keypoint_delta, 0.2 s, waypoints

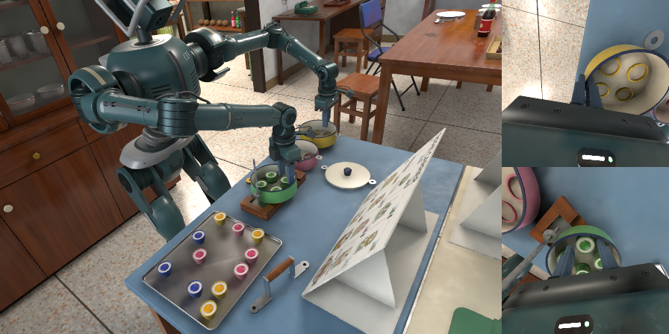R 45 599 795, 0 100 0, 43 0 -90, 42. L 237 616 1142, 0 100 0, -61 0 -79, 4. Base. Camera 667, -6 57 82, 99 11 0

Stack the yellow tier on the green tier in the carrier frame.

R499459500 L499457499503500502498500495
